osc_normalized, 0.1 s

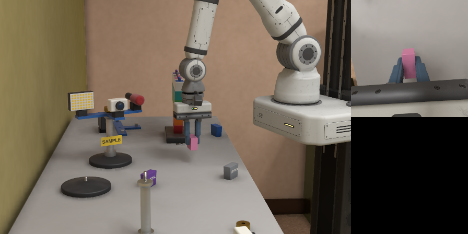R 418 -51 73, 0 0 -100, 98 -19 0, 21. Base. Camera 1187 1431 533, -42 -88 -22, -90 43 0

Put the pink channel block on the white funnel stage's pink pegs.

[-0.073, -0.105, 0.111, 0.002, -0.002, -0.013, 0.98, 0.000, 0.000, 0.000]
